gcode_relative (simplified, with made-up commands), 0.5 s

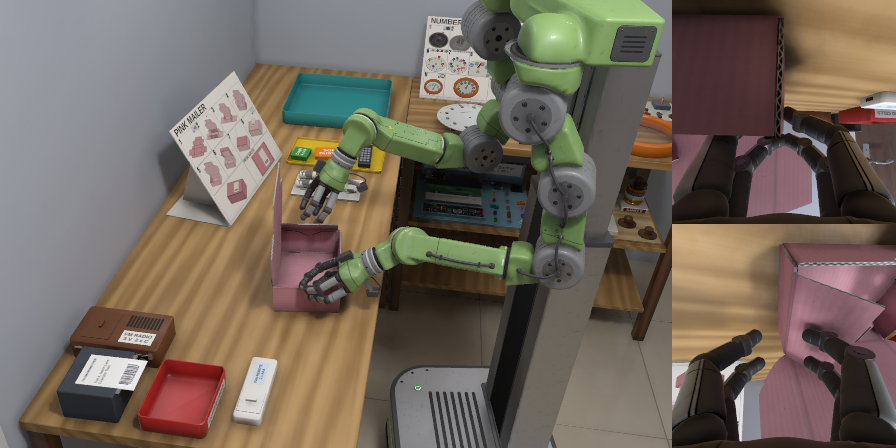R 476 -118 113, 48 19 -86, -7 98 18, 44, tips 19 -32 147, 18 28 146, -18 32 147, -18 -32 147. L 475 129 69, 85 -2 -53, 3 100 0, 3, tips 17 3 144, 18 -15 145, -18 -3 145, -18 6 145. Base. Camera 454 1321 1070, -2 -82 -57, -100 1 3

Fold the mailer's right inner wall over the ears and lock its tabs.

T1 G91 G1 X-4.3 Y14.9 Z-18.2 A-6.9 B-18.1 C-4.7 S52.4
T1 M100 (index) 0.0 5.2 0.0
T2 G91 G1 X-0.4 Y0.1 Z0.2 A0.0 B0.0 C0.0 S0.0
